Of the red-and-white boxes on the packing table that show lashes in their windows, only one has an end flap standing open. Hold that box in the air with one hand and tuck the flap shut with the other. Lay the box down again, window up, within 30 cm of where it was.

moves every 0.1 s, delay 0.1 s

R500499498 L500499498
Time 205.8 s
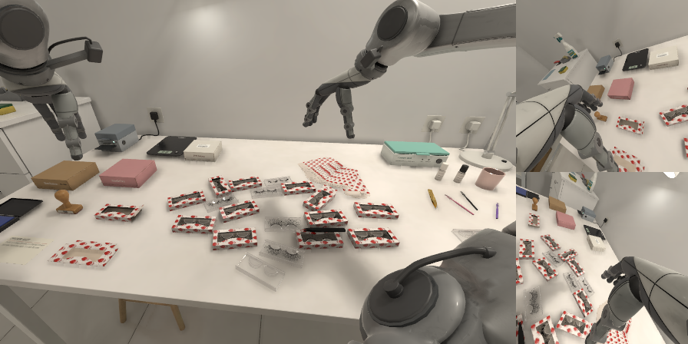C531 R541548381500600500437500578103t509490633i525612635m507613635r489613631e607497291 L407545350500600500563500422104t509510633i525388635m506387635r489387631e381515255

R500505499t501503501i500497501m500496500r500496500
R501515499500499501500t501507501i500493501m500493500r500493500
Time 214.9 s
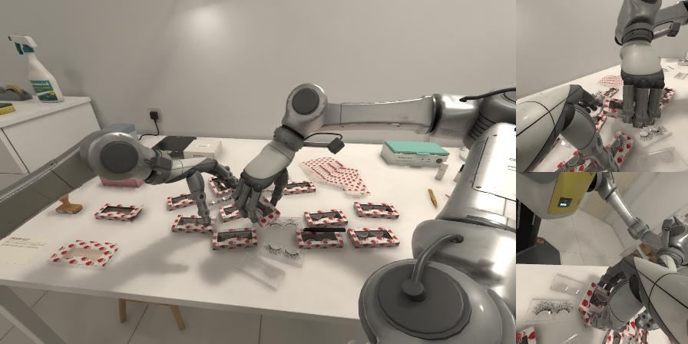C531 R500581341494599509422500437047t513518634i525581635m506582635r489582631e603530334 L478580346547588494460515409104t509510633i525388635m506387635r489387631e384567270

Rt500509499 L502501496
Rt500509499
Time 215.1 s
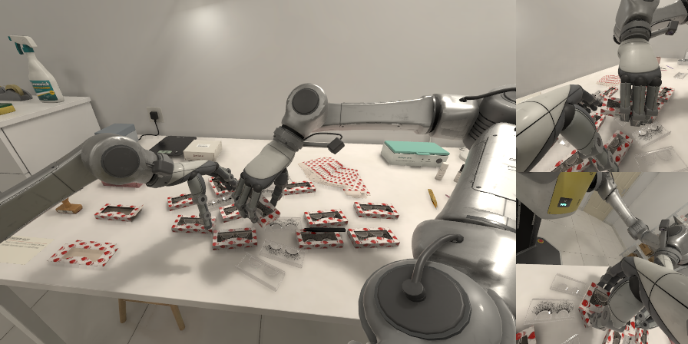C531 R501581341494599509422500437047t513518634i525581635m506582635r489582631e603530334 L478581345547588494461515409104t509510633i525387635m506387635r489387631e384568269

Rt499509499
Rt499509499
Rt499509499 L497497502
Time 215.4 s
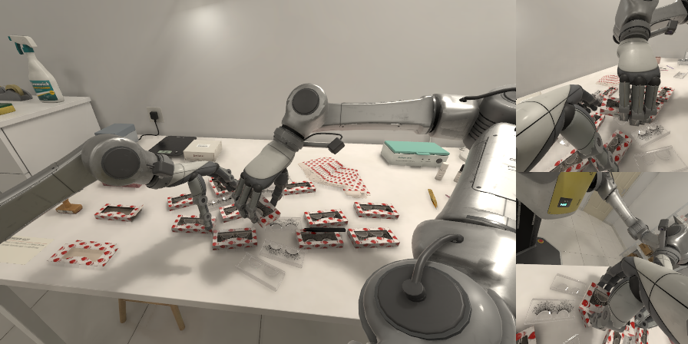C531 R501581341494599509422500437047t513518634i525581635m506582635r489582631e603530334 L478581345547588494461515409104t509510633i524387635m506387635r489387631e384568270

Rt499509499 L491494509
R503499501499503500500t499509499 L482486513
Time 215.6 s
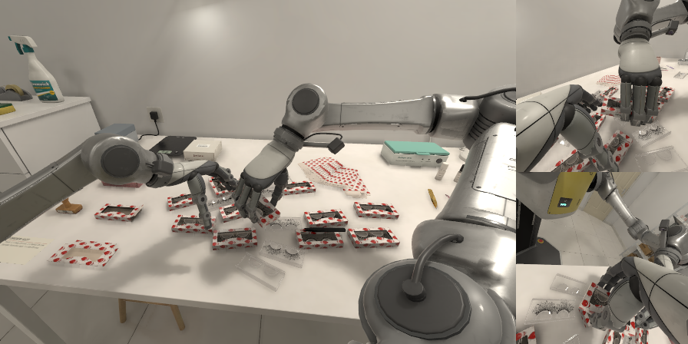C531 R501581341494599509422500437047t513518634i525581635m506582635r489582631e603530334 L477581346547588494461515409104t509510633i525387635m506387635r489387631e384568270

R508500507499508500500t499509499 L471477511
R516501514498516499500t499509499 L465470503
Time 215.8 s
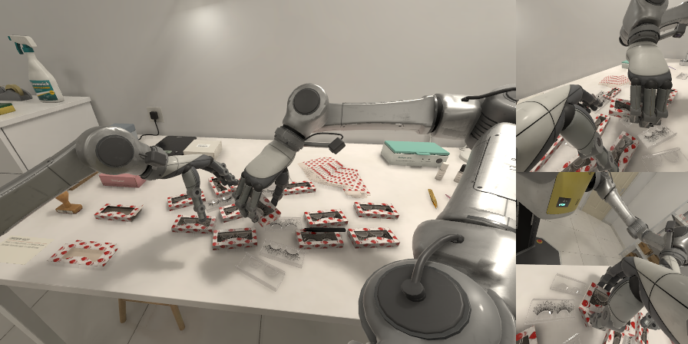C531 R502582342494600508419500441047t513518634i525581635m506582635r489582631e605529332 L472576349547588493460515409104t509510633i525387635m506387635r489387631e384566269

R523501521497523498500t499509499 L462468493500500500500
R527502525497527498500t499509499 L467470488
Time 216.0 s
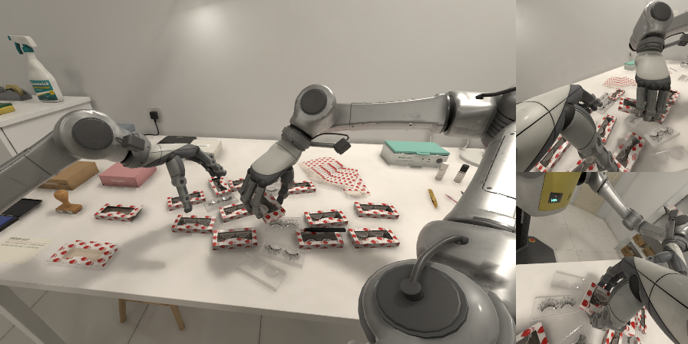C531 R506582347496600506411500454047t513518634i525581635m506582635r489582631e608526327 L464570349547588494460515409104t509510633i525387635m506387635r489387631e381563267

R529504527497528499500t499509499e515486471 L474476489
R529505527497529499500t499509499 L484485493
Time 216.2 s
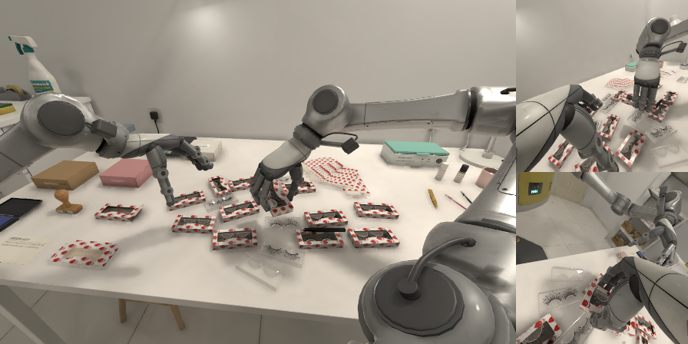C531 R511583351498600505405500468047t513518634i525581635m506582635r489582631e609524323 L459566347547588494460515409104t509510633i525387635m506387635r489387631e379562266

R529506527496529499500t499509499 L493493497
R529509527496529499500t499509499
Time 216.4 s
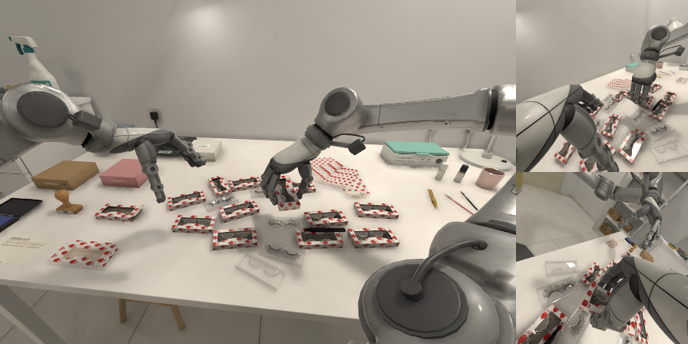C531 R517584357499600502401500489047t513518634i525581635m506582635r489582631e612521317 L456564346547588494460515409104t509510633i525387635m506387635r489387631e377560264

R528510527497529500500t499509499
R528511527497528501500t499509499
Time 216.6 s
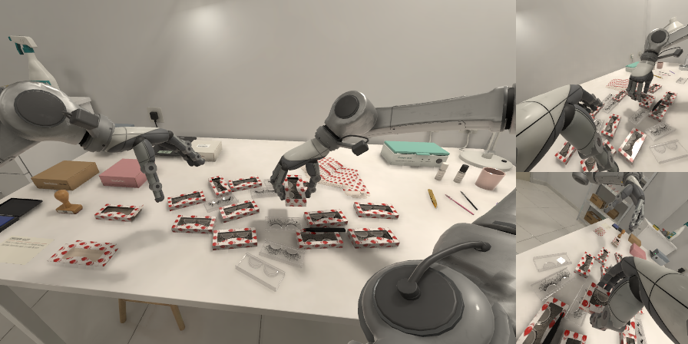C531 R523586362500600499400500509047t513518634i525581635m506582635r489582631e614519313 L456563346547588493460515409104t509510633i525387635m506387635r489387631e377560264

R529512527497528501500t499509499 L500499498
R529514527497529501500t499509499
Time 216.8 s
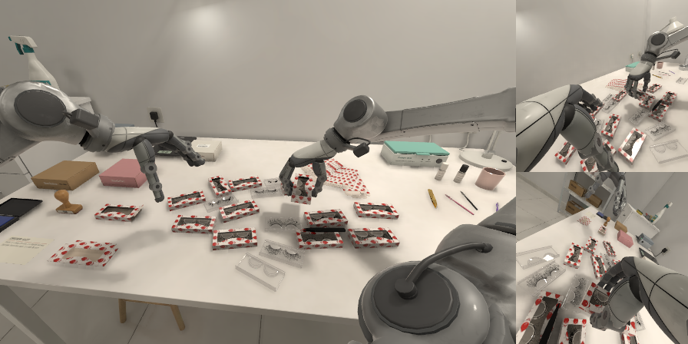C531 R530590370498600496406500534047t513518634i525581635m506582635r489582631e614516308 L456563346547588493460514409104t509510633i525387635m506387635r489387631e377560264

R529515527497529502500t499509499
R527520524497526502500t499509499e500499500
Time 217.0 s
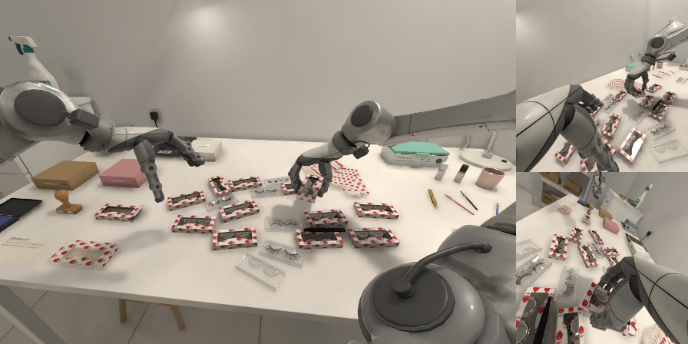C531 R536593375495600493415500553047t513518634i525581635m506582635r489582631e614514306 L456563346547588493460514409104t509510633i525387635m506387635r489387631e377560264

R522527520498522501500t499509499e499504507
R515530514499515501500t499509499
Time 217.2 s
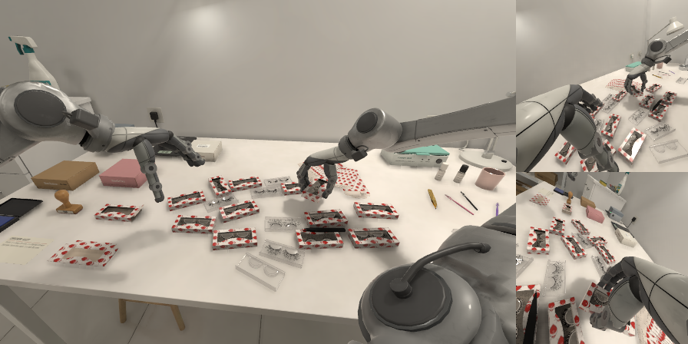C531 R541598380493599492425500566047t513518634i525581635m506582635r489582631e614515307 L456563346547588493460514409104t509510633i525387635m506387635r489387631e377560264

R506528506500507500500t499509499
R500521500t499509499
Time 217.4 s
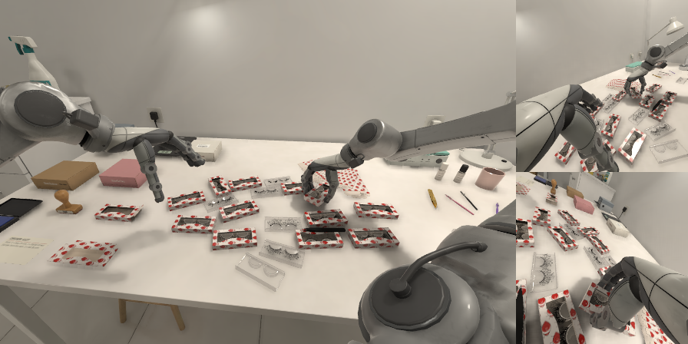C531 R543603382492599492429500570047t513518634i525581635m506582635r489582631e614515308 L456563346547588493460514409104t509510633i525387635m506387635r489387631e377560264

R499513498t499509499
R499507498t499509499
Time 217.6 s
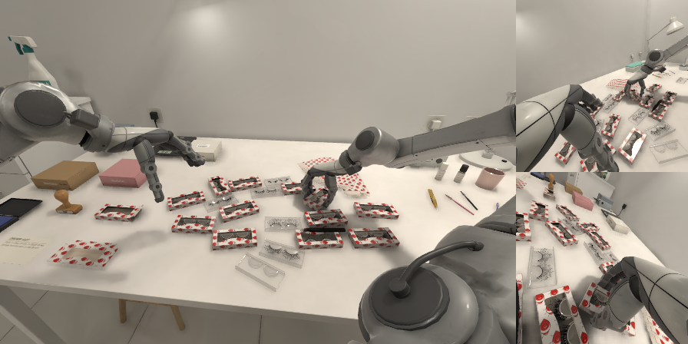C531 R543608382492599492429500571047t513518634i525581635m506582635r489582631e614517310 L456563346547588493460514409104t509510633i525387635m506387635r489387631e377560264

Rt499509499
Rt499509499
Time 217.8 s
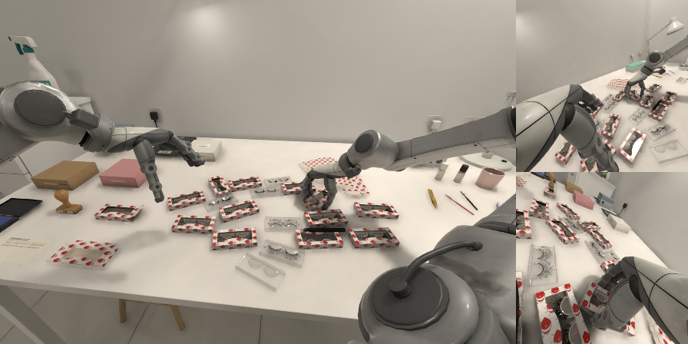C531 R543608382493599492429500571047t513518634i525581635m506582635r489582631e614517311 L456563346547588493460514409104t509510633i525387635m506387635r489387631e377560264

Rt499509499
Rt499509499
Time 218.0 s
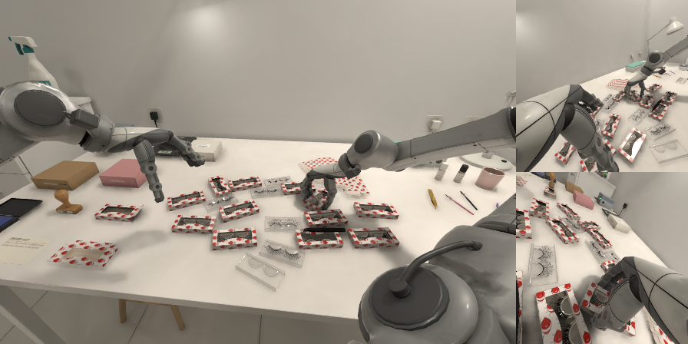C531 R543608382493599492429500570047t513518634i525581635m506582635r489582631e614517311 L456563346547588493460514409104t509510633i525387635m506387635r489387631e377560264

Rt500504500i500498500m500499500r500499500
Rt500501500i500500501m500499500r500500501
Rt500499500i500501500m500501500r500501500
Rm500501500
Rt500499500i500501499m500502500r500502499
Rt500499500i500502500r500502500
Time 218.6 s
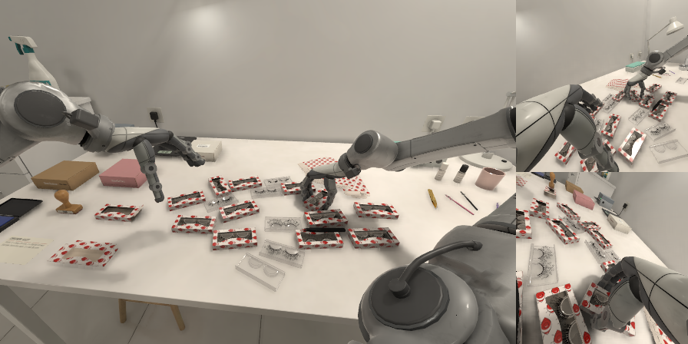C531 R543608382493599492429500570050t513516634i525583636m506583636r489583632e614517311 L456563346547588493460514409104t509510633i525387635m506387635r489387631e377560264

Rt499495500i500505500m500506500r500505500
Rt499494500i500508500m500509500r500508500
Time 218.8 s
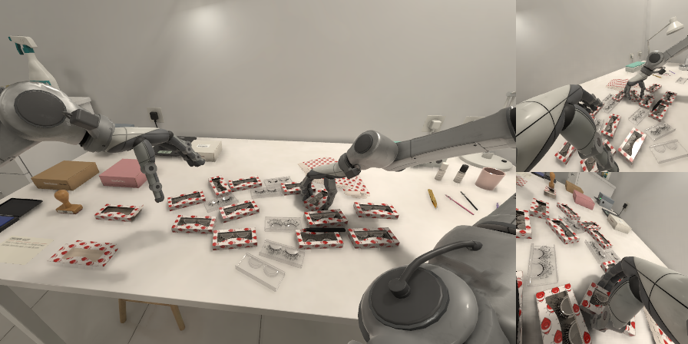C531 R543608382493599492429500570052t513515634i525584635m506584636r489585631e614517311 L456563346547588493460514409104t509510633i525387635m506387635r489387631e377560264

Rt499496500m500509500
hold
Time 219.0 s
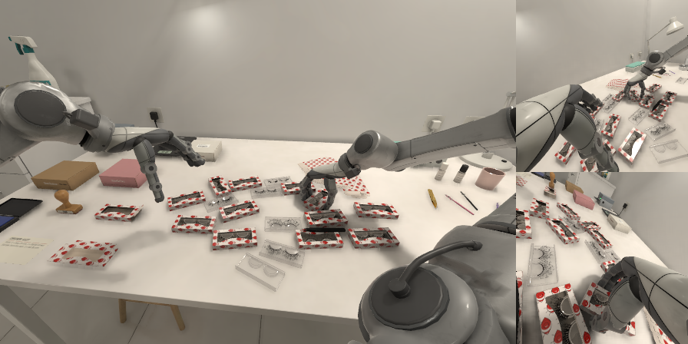C531 R543608382493599492429500570062t512511634i525589635m506590636r489590631e614517311 L456563346547588493460514409104t509510633i525387635m506387635r489387631e377560264

Ri500501500r500501500
Rm500500499
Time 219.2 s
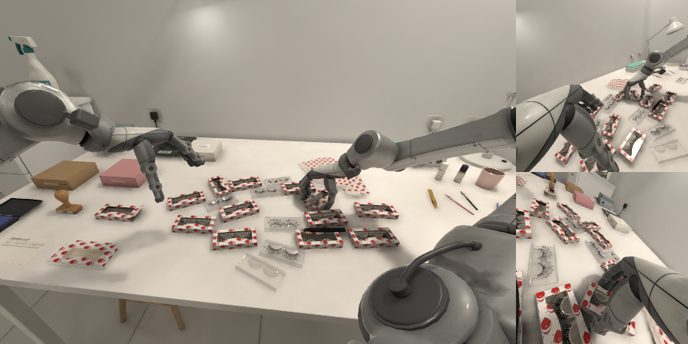C531 R543608382493599492429500570065t512511634i525591635m506593635r489592631e614517311 L456563346547588493460514409104t509510633i525387635m506387635r489387631e377560264

R500494499m500498500
R500485499
R501473498
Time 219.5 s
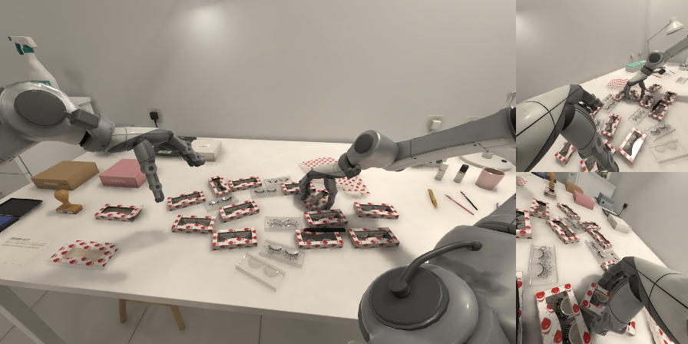C531 R543607382493599493429500570065t512511634i525591635m506592635r489592631e614516310 L456563346547588493460514409104t509510633i525387635m506387635r489387631e377560264

R500461498
R500454499
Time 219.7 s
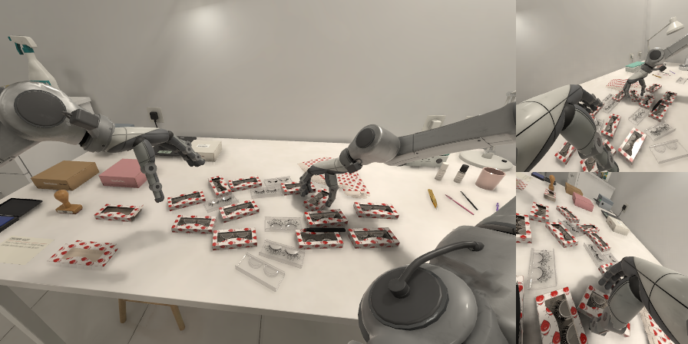C531 R543601382493599493429500570064t512511634i525591635m506592635r489592631e614513307 L456563346547588493460514409104t509510633i525387635m506387635r489387631e377560264

R500452499e500490487
R500458499e501493489
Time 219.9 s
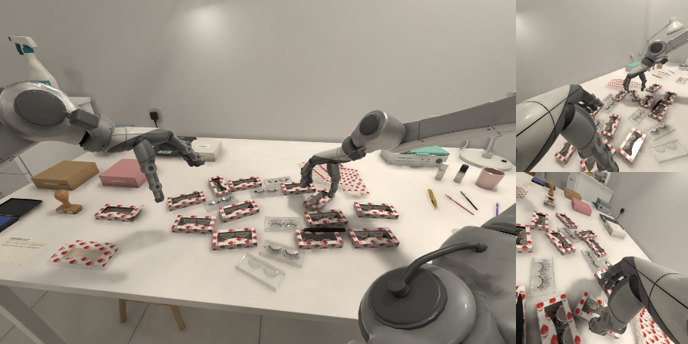C531 R543594382493599493429500570064t512511634i525591635m506592635r489592631e613512305 L456563346547588493460514409104t509510633i525387635m506387635r489387631e377560264

R500466499
R500478498
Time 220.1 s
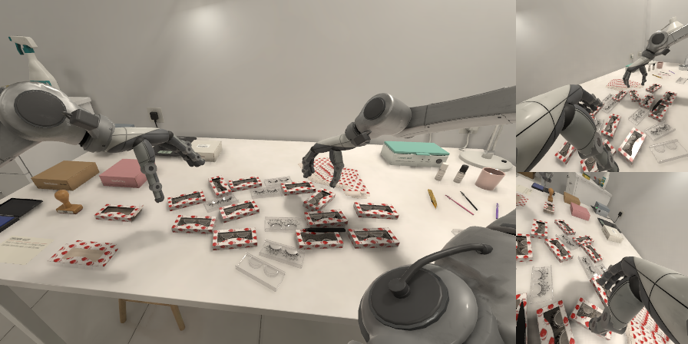C531 R543583382493599493429500570064t512511634i525591635m506592635r489592631e613509301 L456563346547588493460514409104t509510633i525387635m506387635r489387631e377560264

hold
R500497499
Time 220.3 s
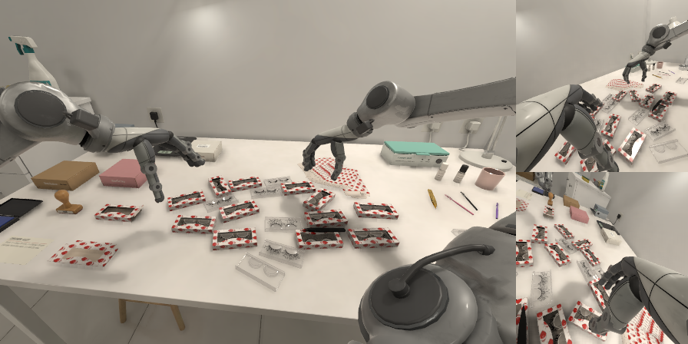C531 R543580382493599493429500570064t512511634i525591635m506592635r489592631e613508300 L456564346547588493460514409104t509510633i525387635m506387635r489387631e377560264

hold
hold
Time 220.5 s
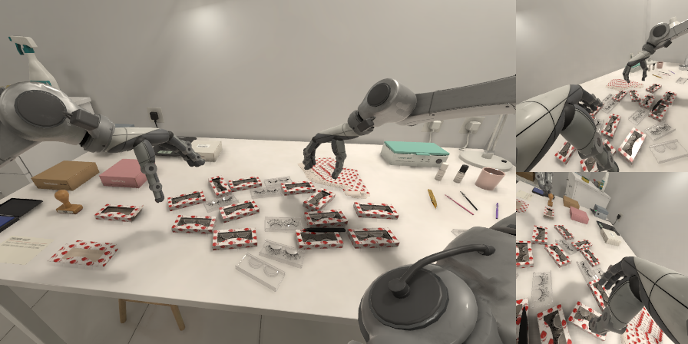C531 R543580382493599493429500570064t512511634i525591635m506592635r489592631e613509301 L456564346547588493460514409104t509510633i525387635m506387635r489387631e377560264

hold
hold
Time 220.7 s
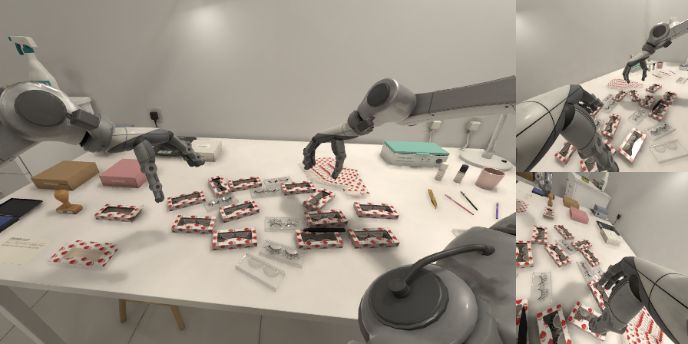C531 R543580382493599492429500570064t512511634i525591635m506592635r489592631e613509301 L456564346547588493460514409104t509510633i525387635m506387635r489387631e377560264

hold
hold
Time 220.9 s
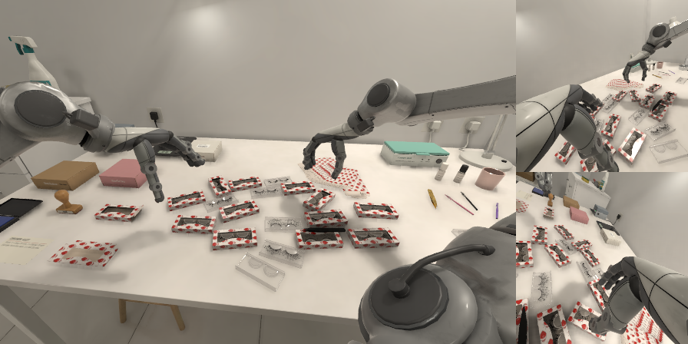C531 R543580382493599492429500570064t512511634i525591635m506592635r489592631e613509301 L456563346547588493460514409104t509510633i525387635m506387635r489387631e377560264

hold
hold
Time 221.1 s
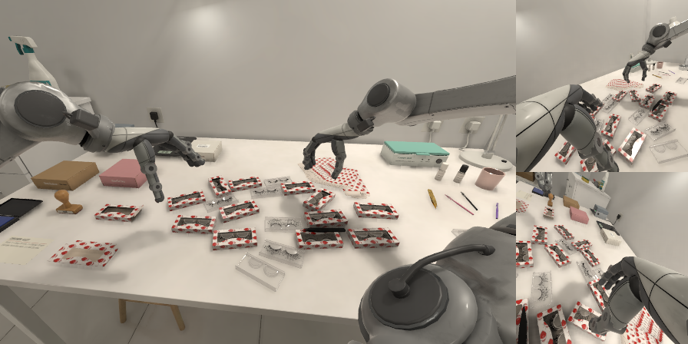C531 R543580382493599492429500570064t512511634i525591635m506592635r489592631e613509301 L456564346547588493460514409104t509510633i525387635m506387635r489387631e377560264

hold
hold
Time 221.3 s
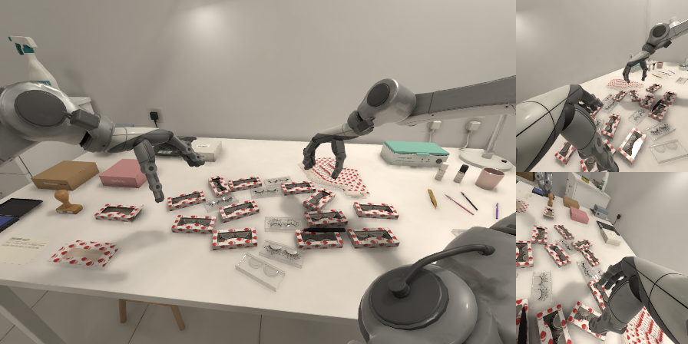C531 R543580382493599492429500570064t512511634i525591635m506592635r489592631e613509301 L456564346547588493460514409104t509510633i525387635m506387635r489387631e377560264

done
